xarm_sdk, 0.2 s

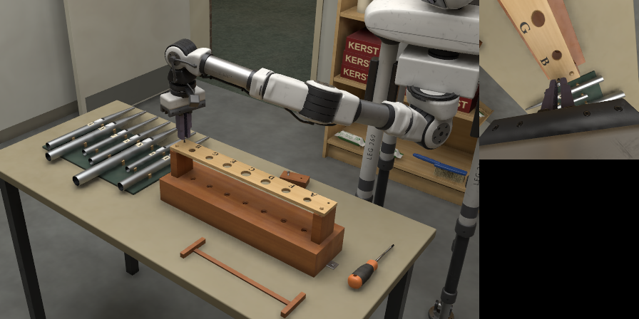R 523 -579 186, 0 0 -100, 90 -44 0, 8. Base. Camera 1710 153 933, -78 -37 -51, -44 90 1
arm.set_servo_cartesian([523.0, -578.6, 186.1, 179.7, 0.1, 63.7])
arm.set_gripper_position(61)
base.move(0.0, 0.0, 0.0)

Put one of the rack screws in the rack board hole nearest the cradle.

arm.set_servo_cartesian([522.9, -578.7, 180.9, 179.8, 0.1, 63.7])
arm.set_gripper_position(0)
base.move(-0.2, -0.2, 0.0)
